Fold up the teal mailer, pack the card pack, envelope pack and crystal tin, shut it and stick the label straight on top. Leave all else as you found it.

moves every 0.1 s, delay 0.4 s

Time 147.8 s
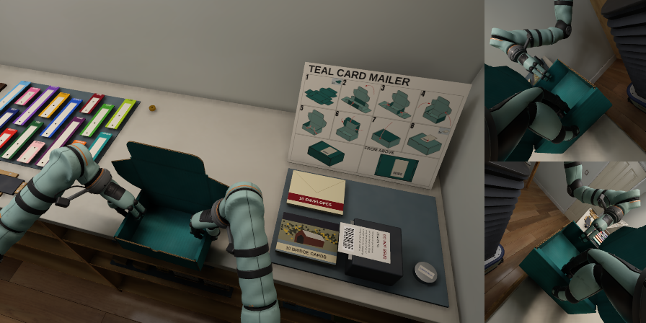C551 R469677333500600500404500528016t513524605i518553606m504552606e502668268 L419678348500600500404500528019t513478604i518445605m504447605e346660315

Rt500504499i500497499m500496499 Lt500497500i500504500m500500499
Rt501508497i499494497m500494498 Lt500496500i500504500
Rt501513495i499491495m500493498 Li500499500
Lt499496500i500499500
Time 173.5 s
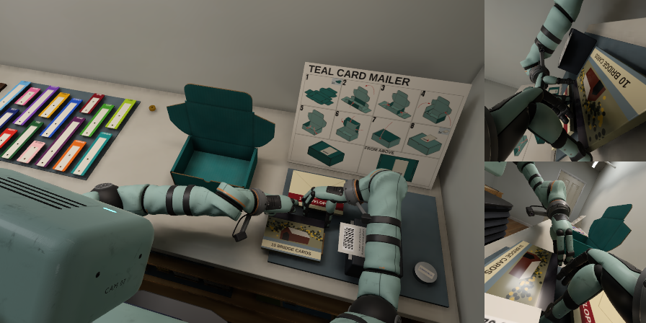C551 R536681351460589479417475550047t512488603i518547606m504547605e555661282 L519680354528589537405530500046t512512603i518453605m504453605e411653343

R495498486515506491500 L496498488
R495499487516506491500 L496500488
R495499487516506491500 L497500489
R496499488515506491500 L497499490e500501499
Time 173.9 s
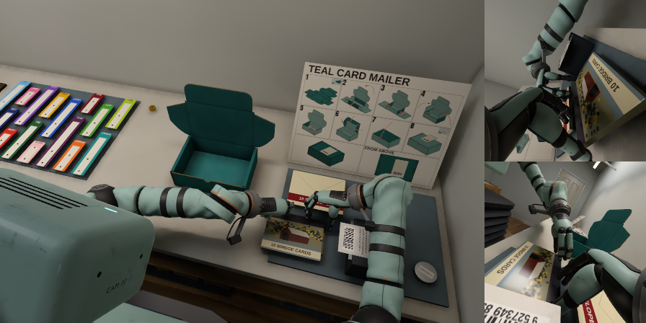C551 R537680347462592486418474551046t512489603i518547606m504547605e554664276 L517679351528589537405530500045t512511603i518453605m504453605e410654343

R498499493509504495500
R498499498503501499500 L498499498
hold
R499499499
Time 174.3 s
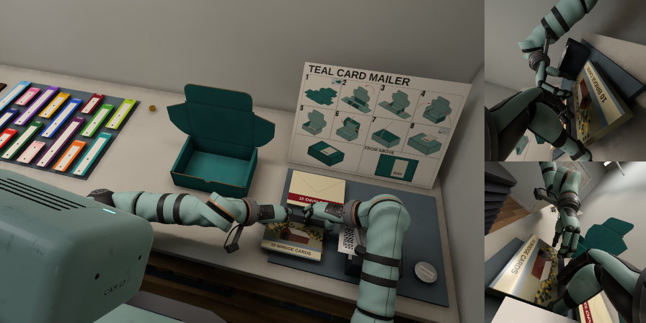C551 R535680342479597515419474553045t513489603i518547606m504547605e545676262 L516679346527589537405530500045t513511603i518453605m504453605e409656341

hold
R499499499 L500499499
R498500500 L502500498
R496501501 L505501498
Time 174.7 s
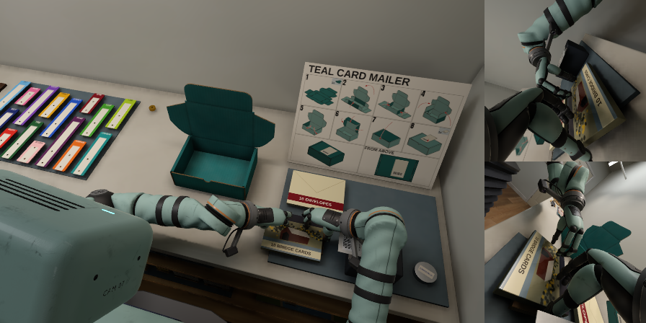C551 R535680341482596520420473553045t513489603i518547606m504547605e544677261 L516680345527589537404530500045t513511603i518453605m504453605e409656341

R495502501 L507502498
R492500501e493503504 L509500497
R490499501e493503505 L509499497
Re496502503
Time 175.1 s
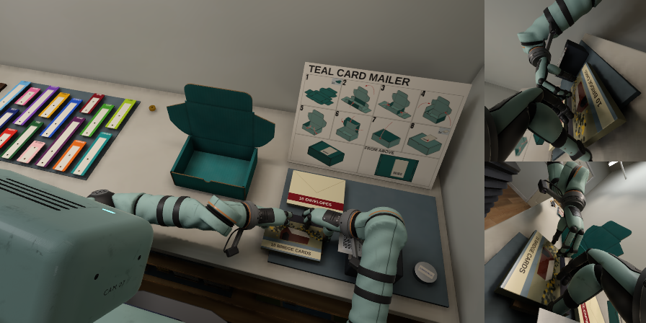C551 R535680341481596520420473553045t513489603i518547606m504547605e544677261 L516680345527589537404530500045t513511603i518453605m504453605e410656341

R496498500 L502498498
R497498500500500500500
hold
L500497498
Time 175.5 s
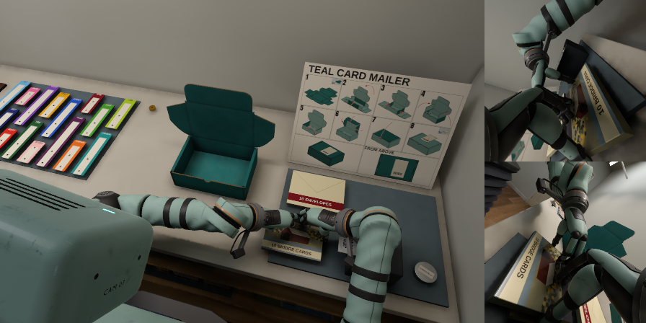C551 R532681342482596520420474553052t510482600i518547606m504547605e541678262 L520681344527589537404529500052t510518600i518453605m504453605e414656340

R497493500 L500493498
R496487500 L500486498
R495478501 L499478500
R493471503e511490512 L496470502
R487467508e510489518 L491467506
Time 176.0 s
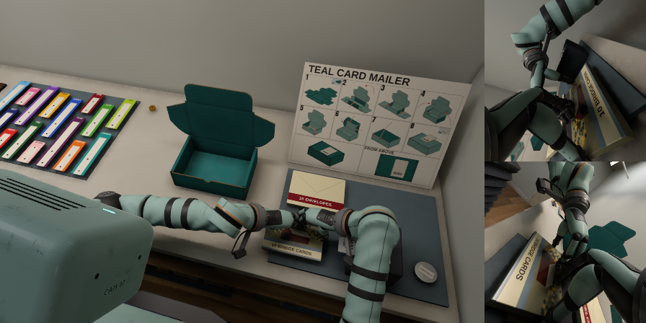C551 R532681342482596520419474553052t510482600i518546605m504547605e542678262 L520681344527589537404529500052t510518600i518453605m504454605e414656340

R482467513e509487523 L486467511
R476472517e502489527 L480472516
R471479521e493493530 L474479520
R465487526e484496532 L469487525
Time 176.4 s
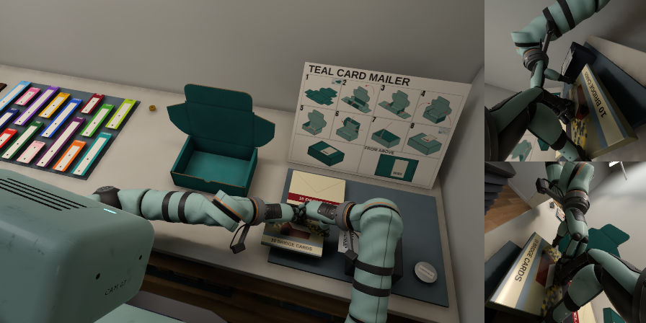C551 R532673343482596520419474553052t510482600i518546605m504547605e546675264 L519673345527589537404529500052t510518600i518453605m504454605e414653342

R461493530e477498533 L465493529
R459496532e473499532 L463496530
R458497532e470498531 L462498531
R458497532e468496530 L462498531
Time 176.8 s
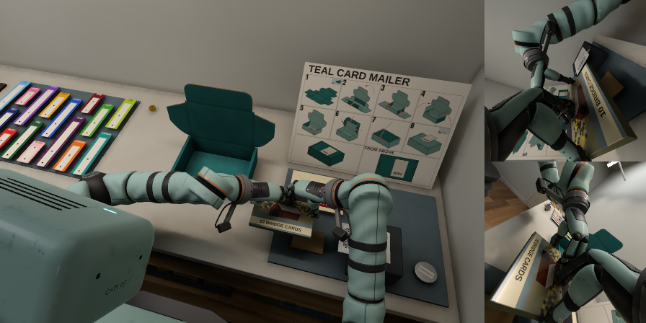C551 R521661352482596520419474553052t510482600i518546605m504547605e546670279 L509661354528589537404530500052t510518600i518453605m504454605e402646350

R458497531501501500500e467494528 L462498531
R458498531e470491526 L462498531
R458497532e479486525 L462498531
R459497531e487482525 L463498530
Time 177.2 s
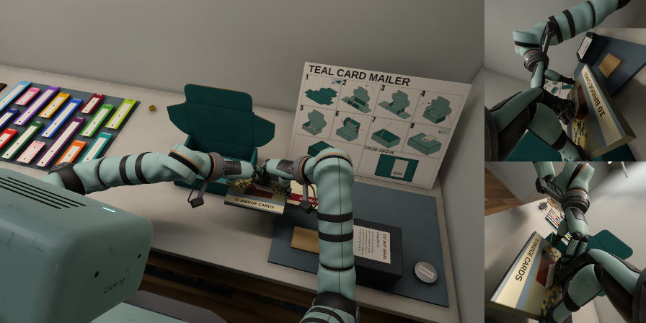C551 R507661365482596519419474553052t510482600i518546605m504547605e538669290 L495660367528589537405530500052t510518600i518453605m504454605e389643352

R462498529e493479523 L466498529
R471498522e497481517 L475497521
R482497513e496488511 L485497512
R491497505i500502500 L495497504
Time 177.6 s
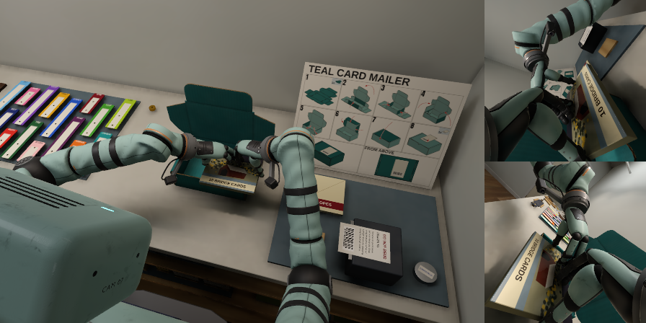C551 R488661382482597519419475553052t510482600i518546605m504547605e526662304 L476660384528589537405530500052t510518600i518453605m504454605e370636352

hold
hold
Ri500501500 L502498498
hold
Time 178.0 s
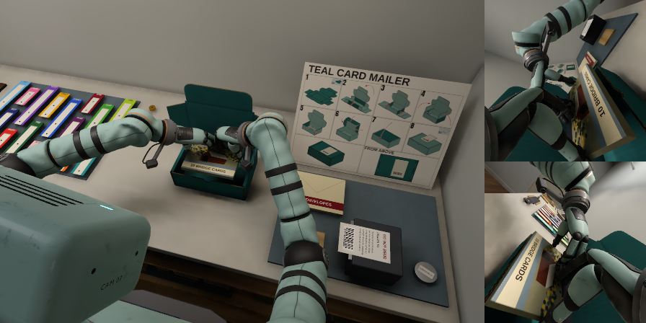C551 R478661391482596520419475553052t510482600i518546605m504547605e525657310 L466660393528589537405530500052t510518600i518453605m504454605e364633351

L502499498
R500501501 L504501499
R501504504 L505505502
R503509508 L507510506
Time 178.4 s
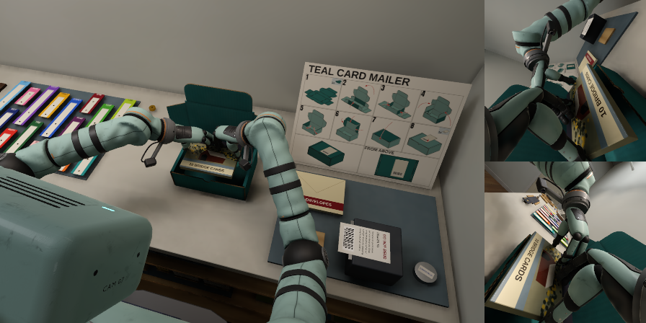C551 R478661391482596520419474553052t510482600i518546605m504547605e525657310 L466660393528589537405530500052t510518600i518453605m504454605e364633351

R504515510e500496502 L508515508
R502523507e503499500 L506523505
R500529503 L504529501
R499531500 L503531499
